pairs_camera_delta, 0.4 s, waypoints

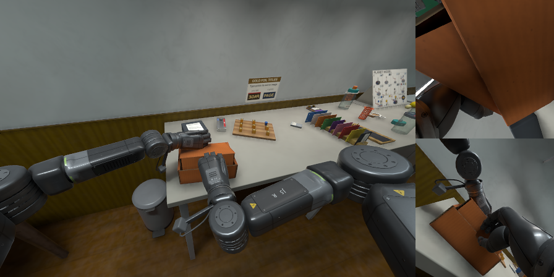R 1 102 476, 3 13 99, -31 -94 14, 16, tips 15 31 124, 21 62 125, 4 61 125, -12 63 122, -28 65 109. L -41 -1 622, 16 -26 95, -98 -17 12, 50, tips 15 -14 124, 21 -79 126, 4 -79 125, -12 -80 122, -28 -81 110. Base. Camera 445, 0 -82 -57

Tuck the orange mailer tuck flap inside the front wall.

R: position x=+3 y=-6 z=-11 rotation rx=-2.5 ry=-3.7 rz=+1.1 grip=+3 thumb thumb_x=+0 thumb_y=+0 thumb_z=+0 index index_x=-1 index_y=+0 index_z=+0 middle middle_x=+0 middle_y=+8 middle_z=+2 ring ring_x=+0 ring_y=+0 ring_z=+0 | L: position x=+0 y=+6 z=+1 rotation rx=+0.2 ry=-0.1 rz=+0.5 grip=-9 thumb thumb_x=-1 thumb_y=-3 thumb_z=+0 index index_x=-1 index_y=+4 index_z=+0 middle middle_x=+0 middle_y=+5 middle_z=+0 ring ring_x=+0 ring_y=+7 ring_z=+0 little little_x=+0 little_y=+7 little_z=+0 | base forward=+0 left=+0 turn_left=+0.0
